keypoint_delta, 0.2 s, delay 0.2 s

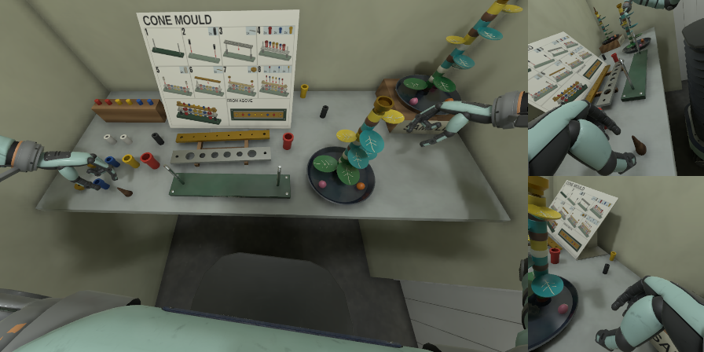R 365 343 284, -40 91 -14, -32 0 95, 20, tips 12 16 105, 13 62 105, 6 37 62. L -421 398 196, 19 95 -24, -80 0 -60, 19, tips 13 -18 105, 13 -61 105, 5 -37 63. Base. Camera 466, -2 89 46, 100 3 0

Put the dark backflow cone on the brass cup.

R500500500501500495499500504t500500500i500499500m500500500 L517519495507500502498500500t499500500i500500500m500500500 B500500500
